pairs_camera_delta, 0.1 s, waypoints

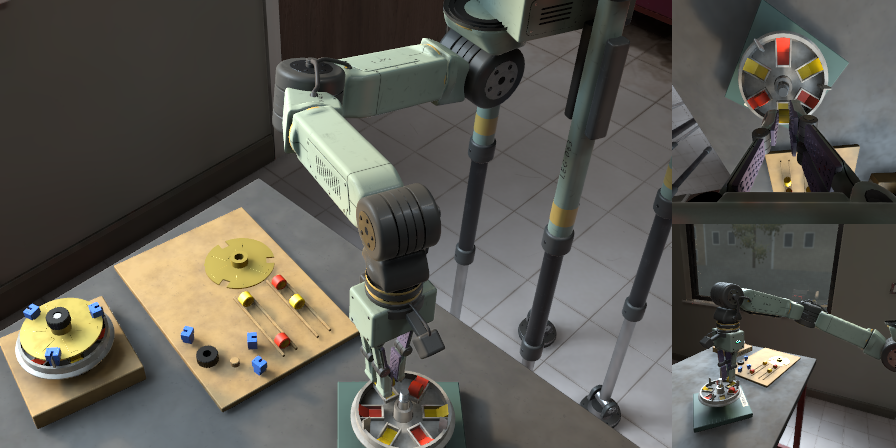R 63 178 1065, 0 73 68, -87 34 -36, 13. Base. Camera 1780, 0 -73 -68

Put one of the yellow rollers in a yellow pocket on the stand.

position x=+1 y=+8 z=+7 rotation rx=+0.0 ry=+0.2 rz=+0.2 grip=-13 | base forward=+0 left=+0 turn_left=+0.0
